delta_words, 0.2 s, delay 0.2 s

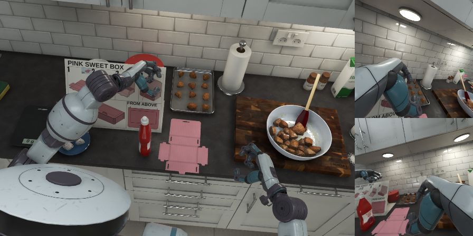R 294 1025 592, -64 59 48, 27 -42 87, 27, tips 24 24 135, 25 89 135, 8 54 93. L -4 920 866, 77 63 6, -7 17 -98, 27, tips 24 -25 135, 25 -89 135, 8 -54 93. Camera 2121, 6 79 61, 100 -7 0

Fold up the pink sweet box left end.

R left 29 down 19 away 30 tipnear 1 ccw 12 tipright 12 close 2t500502498i499500500m501500500 L right 24 down 34 near 32 tipaway 2 cw 6 tipleft 10 close 6t500494497i500505499m500500496
